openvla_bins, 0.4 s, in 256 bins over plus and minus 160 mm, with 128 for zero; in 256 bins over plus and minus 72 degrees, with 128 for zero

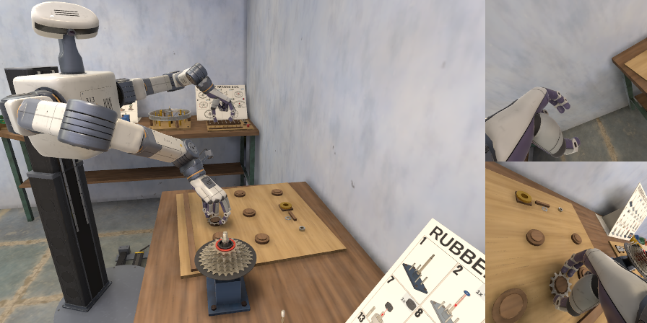R -87 175 910, -1 94 34, 85 19 -49, 43, tips 15 18 125, 24 76 125, 6 76 125, -10 40 66, -21 39 59. L -89 -194 1295, 1 94 35, -95 12 -29, 55, tips 15 -12 124, 24 -82 125, 7 -82 125, -10 -40 66, -21 -39 59. Base. Camera 526, 0 -93 -36

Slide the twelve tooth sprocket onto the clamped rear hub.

128 128 128 128 128 128 59 128 136 127 127 123 127 128 125 128 129 128 126 128 128 126 128 128 128 128 128 128 148 128 128 128 128 128 128 128 128 128 128 128 128 128 128 128 128 128 128
